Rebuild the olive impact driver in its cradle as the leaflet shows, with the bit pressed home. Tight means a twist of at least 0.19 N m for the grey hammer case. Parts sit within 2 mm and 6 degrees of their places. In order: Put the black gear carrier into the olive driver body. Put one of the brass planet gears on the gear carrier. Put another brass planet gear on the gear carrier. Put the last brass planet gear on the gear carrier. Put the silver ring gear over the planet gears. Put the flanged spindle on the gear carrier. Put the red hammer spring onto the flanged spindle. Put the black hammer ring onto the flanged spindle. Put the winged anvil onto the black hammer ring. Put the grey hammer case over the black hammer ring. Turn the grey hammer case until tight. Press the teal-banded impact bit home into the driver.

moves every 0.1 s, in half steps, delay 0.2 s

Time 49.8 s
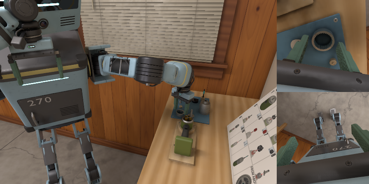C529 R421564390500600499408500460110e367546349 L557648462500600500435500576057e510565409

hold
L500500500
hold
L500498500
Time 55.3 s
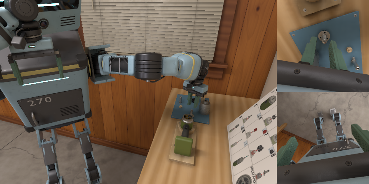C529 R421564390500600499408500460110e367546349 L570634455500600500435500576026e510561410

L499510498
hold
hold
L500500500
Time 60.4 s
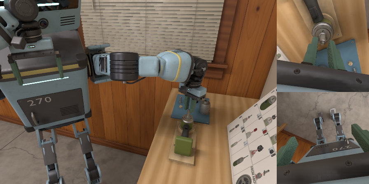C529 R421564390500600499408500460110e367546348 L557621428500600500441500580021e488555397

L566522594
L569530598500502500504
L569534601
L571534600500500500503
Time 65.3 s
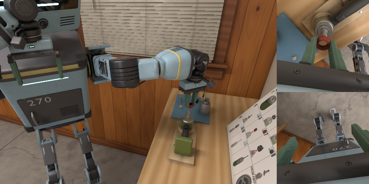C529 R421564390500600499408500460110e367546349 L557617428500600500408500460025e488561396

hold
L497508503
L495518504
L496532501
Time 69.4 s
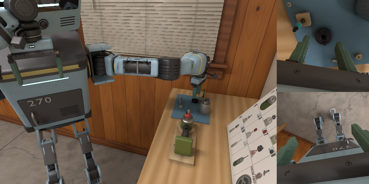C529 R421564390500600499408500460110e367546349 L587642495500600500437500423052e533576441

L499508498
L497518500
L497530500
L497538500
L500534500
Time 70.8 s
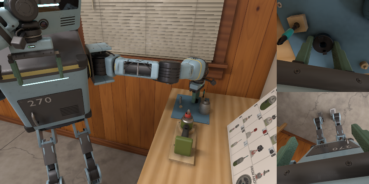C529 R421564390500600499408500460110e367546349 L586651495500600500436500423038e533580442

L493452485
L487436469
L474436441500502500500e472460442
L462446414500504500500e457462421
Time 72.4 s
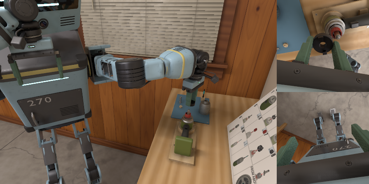C529 R421564390500600499408500460110e367546349 L560617433500600501431501428038e492562397

L500516497
hold
hold
hold
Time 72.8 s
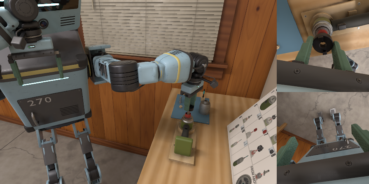C529 R421564390500600499408500460110e367546349 L557619428500600500430500428038e488564395

L500500500
L500504500
L501508502500502500500
L500510503
L498510501
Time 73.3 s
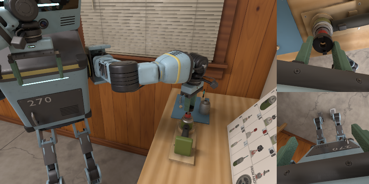C529 R421564390500600499408500460110e367546349 L557620428500600500430500428038e488564395

L500510500
L500510500
L500510500
L500510500
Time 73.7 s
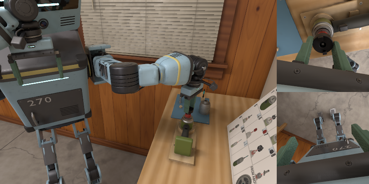C529 R421564390500600499408500460110e367546349 L557622428500600500430500429038e488565395

L500508500
L500508500e500500500
L500508500e500500500
L500506500e500500500
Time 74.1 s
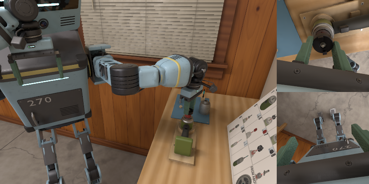C529 R421564390500600499408500460110e367546349 L557624428500600500430500429038e488566394

L500504500
hold
hold
L500500500
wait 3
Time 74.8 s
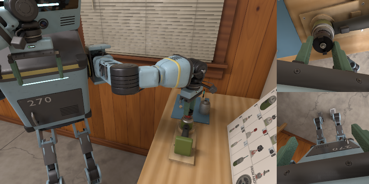C529 R421564390500600499408500460110e367546349 L557625428500600500430500429038e488566395

L500500500500500500510
L500500500500500500508
hold
hold
L500496500
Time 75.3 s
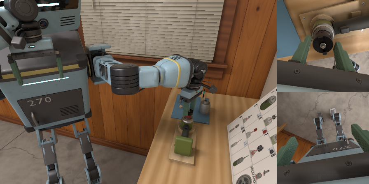C529 R421564390500600499408500460110e367546349 L557625428500600500430500429046e488566395

L500486500
L500470503500502500500
L500452513500504500500
L504456536500508500495
L508492574500516500500
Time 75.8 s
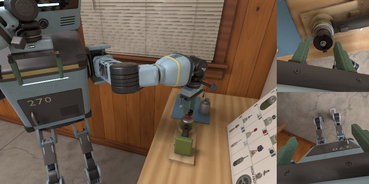C529 R421564390500600499408500460110e367546349 L557622428500600500429500429046e488565395

L511528606500524500492
L513544622500528500500e572504542
L513544625500528500496e576504551
L512542623500528500500e577506558
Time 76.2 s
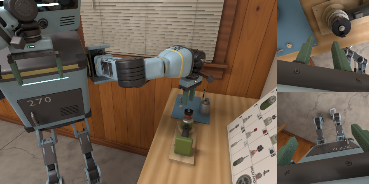C529 R421564390500600499408500460110e367546348 L559619442500600500422500438037e495562399

L511540622500528500496e575506565
L511542622500528500500
L512542618502526499497
L511536603502524499500
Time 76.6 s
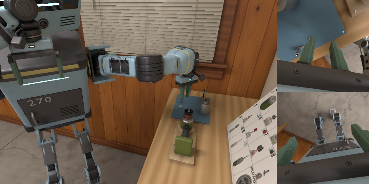C529 R421564390500600499408500460110e367546349 L561629469500600499411499455029e512563412

L509530579500520500500
L503528547
L501522520502504499500
hold
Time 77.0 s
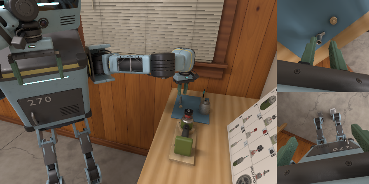C529 R421564390500600499408500460110e367546348 L564637491499600499404499471026e525566427

L502502499
hold
hold
L500508500
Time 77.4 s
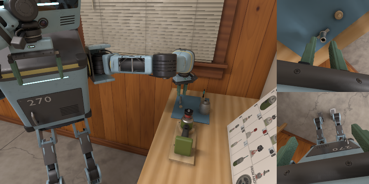C529 R421564390500600499408500460110e367546348 L564640493500600500404500473026e526567429

L500518500
L500528500
L498534501
L498530501
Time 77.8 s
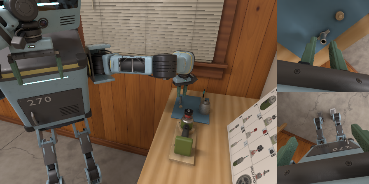C529 R421564390500600499408500460110e367546348 L564642493500600500404500473026e526568429

L500520500
L500510500
L499504498500500500480
hold
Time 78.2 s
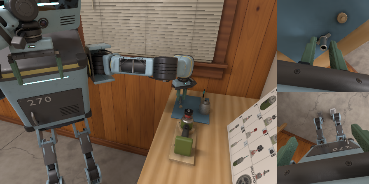C529 R421564390500600499408500460110e367546348 L564648493500600500404500473026e527571430

hold
hold
L500498500
L500486500
L500472494
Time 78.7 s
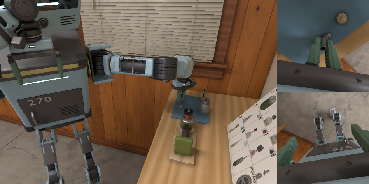C529 R421564390500600499408500460110e367546348 L564648493500600500404500473012e527571429

L499454477
L496440454
L491436421500498500500
L489442397
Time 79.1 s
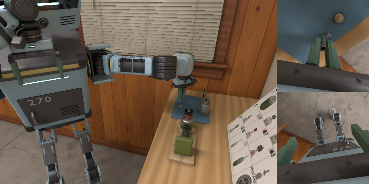C529 R421564390500600499408500460110e367546348 L564644492500600500404500473012e526569427

L489448384
L488450382500498500500
L489448384
L489448384498498501500
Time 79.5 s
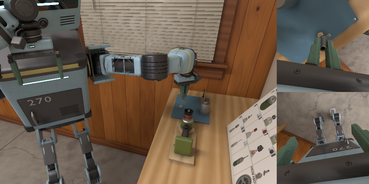C529 R421564390500600499408500460110e367546348 L562630471501600500404501472012e513563413

L489448384e431478458
L490450386498498501500e434480464
L489460397500498500500e443488472
L492474416500498500500
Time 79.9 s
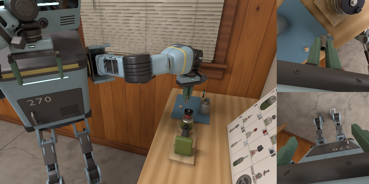C529 R421564390500600499408500460110e367546348 L559620449500600500404500471012e497559401

L494500450
L499518480
L502518496
hold
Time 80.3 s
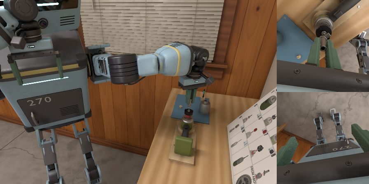C529 R421564390500600499408500460110e367546349 L557613428500600500405500469012e487558396

hold
hold
L500502500
L501504502500498500500
L501508502
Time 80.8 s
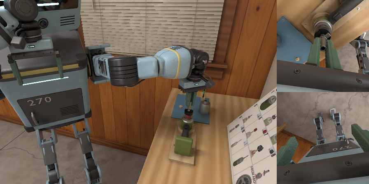C529 R421564390500600499408500460110e367546349 L557615428500600500405500469012e488559396

L500508500
L500508500
L500508500
L500508500
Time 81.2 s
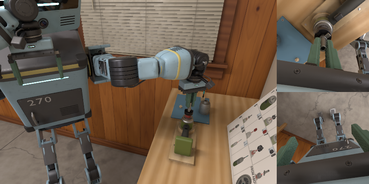C529 R421564390500600499408500460110e367546349 L557617428500600500405500468012e488560396

L500504500
hold
hold
L500502500500500500510
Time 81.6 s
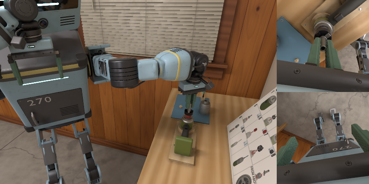C529 R421564390500600499408500460110e367546349 L557618428500600500405500469012e488561396

hold
hold
hold
L500492500
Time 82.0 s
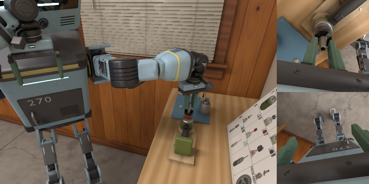C529 R421564390500600499408500460110e367546348 L557618428500600500405500469022e488561396

L500482500
L500464500
L500446500
L514450514500494500509
L537472542500482500500
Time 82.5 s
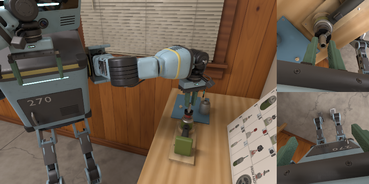C529 R421564390500600499408500460110e367546349 L557614428500600500405500468022e487559396

L558504566500472500518
L571528579500466500500
L576542585500464500512e590518558
L578546586500464500500
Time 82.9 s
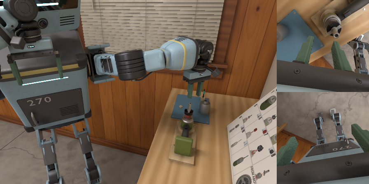C529 R421564390500600499408500460110e367546348 L564608436500600500409500458042e496556401

L575544586500464500512
L575544586499464498500
L567550574499470498505
L549556555502478499500
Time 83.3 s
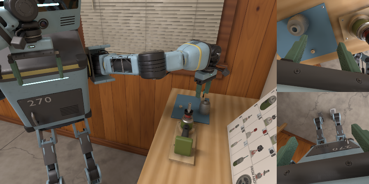C529 R421564390500600499408500460110e367546348 L581617454499600500424500435066e515561415

L529550531502486499500
L512540511
L503524500
L499510498
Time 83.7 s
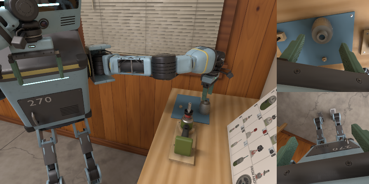C529 R421564390500600499408500460110e367546348 L591628466499600500436500423071e526569427

hold
hold
hold
L497512500
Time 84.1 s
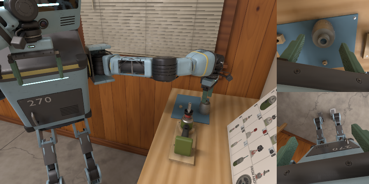C529 R421564390500600499408500460110e367546349 L592631466500600500437500423071e526570427

L496526501
L496546501
L498560501
L498554501
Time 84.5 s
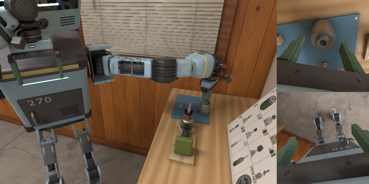C529 R421564390500600499408500460110e367546349 L591635466500600500436500423071e526572427

L500536500
L500518500
L500506500499500498476
hold
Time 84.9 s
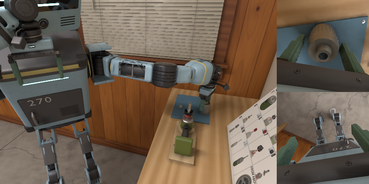C529 R421564390500600499408500460110e367546349 L591645466500600500437500423071e526577427

L500498500500500500500
hold
L500498500
L500486500
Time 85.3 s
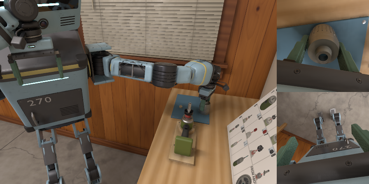C529 R421564390500600499408500460110e367546349 L591645466500600500437500423056e526577427

L500468500
L499440498
L497414497500498500500
L487392485500492500500
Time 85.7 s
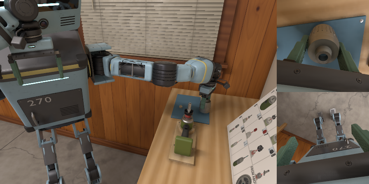C529 R421564390500600499408500460110e367546349 L591641466500600500437500423056e526576427

L474388469500484500500
L452406443501472502500
L432428422501460502500
L421440409500452500500
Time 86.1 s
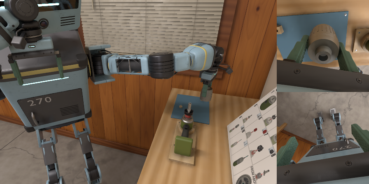C529 R421564390500600499408500460110e367546349 L588621463501600500441500419056e522565423

L419446406500450500500e414478426
L419448406500450503500e411480434
L421454409500452503500
L434478425500460503500
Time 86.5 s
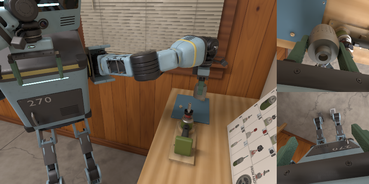C529 R421564390500600499408500460110e367546349 L570606443501600500475500403056e506559407

L450510443501470502500
L474538469500484500500
L492552491500494500500
L500556500
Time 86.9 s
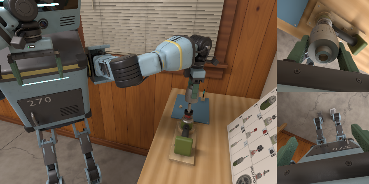C529 R421564390500600499408500460110e367546349 L557603428500600500501500400056e490560397

L500554500
L500546500
L500534500
L500518500
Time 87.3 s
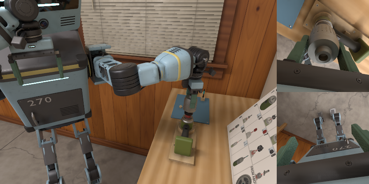C529 R421564390500600499408500460110e367546349 L557615428500600500502500400056e489567395

L500506500
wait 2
L500502500
L497504500
L497508500
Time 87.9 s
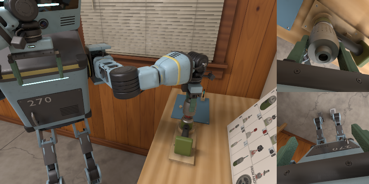C529 R421564390500600499408500460110e367546349 L557618428500600500502500400056e489569394

L497508500
L499510498
L499510498
L500510500
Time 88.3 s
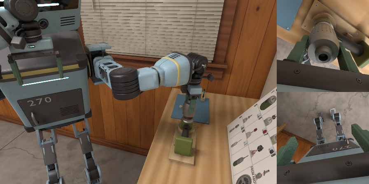C529 R421564390500600499408500460110e367546349 L557620428500600500502500400056e488570394

L500508500
L500510500
L500510500e500498500
L500510500
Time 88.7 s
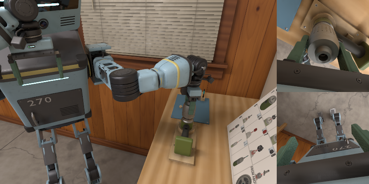C529 R421564390500600499408500460110e367546349 L557622428500600500502500400056e488571394

L500508500
L500510500
L500510500
L500510500
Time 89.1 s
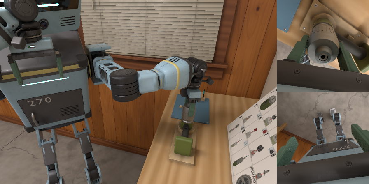C529 R421564390500600499408500460110e367546349 L557624428500600500502500400056e488572394

L500510500
L500510500
L500508500
L500508500
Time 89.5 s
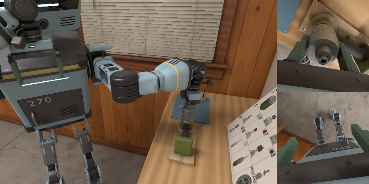C529 R421564390500600499408500460110e367546349 L557627428500600500502500400056e488573393

hold
L500500500
hold
hold
hold
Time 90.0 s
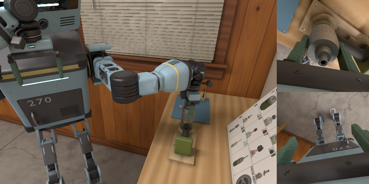C529 R421564390500600499408500460110e367546348 L557627428500600500502500400056e488573393

hold
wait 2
L500502500500508500504
L500502500500544500500
L500502500500584500500
